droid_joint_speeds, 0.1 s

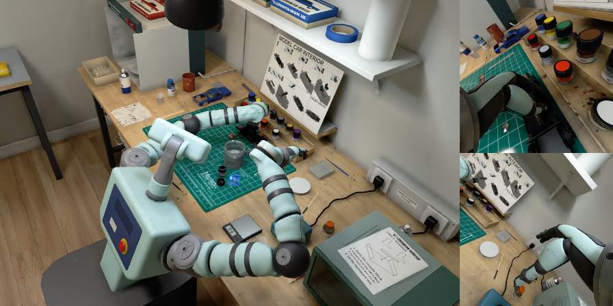R joints 146 84 -75 118 109 -94 93, 562 -159 1064, 33 7 -94, 94 10 34, 81, tips 13 -10 103, 18 89 104, 3 90 105. L joints 105 49 -59 56 95 -127 167, 769 299 812, 30 -14 -95, 5 -99 16, 13, tips 13 -26 105, 20 -52 105, 5 -52 105. Torso joints 54. Base. Camera -112 -786 1889, 43 62 -66, 84 -54 3

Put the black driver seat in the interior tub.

[0.00, 0.00, 0.00, 0.00, 0.00, 0.00, 0.00, 0.00, 0.000, 0.000, 0.000, 0.000, 0.000, 0.000, 0.000, 0.000, 0.000, 0.00, 0.00, 0.00, 0.00, 0.00, 0.00, 0.00, 0.83, 0.000, 0.000, 0.000, 0.000, 0.000, 0.000, 0.000, -0.010, 0.009, 0.000, 0.000, 0.000, 0.00]
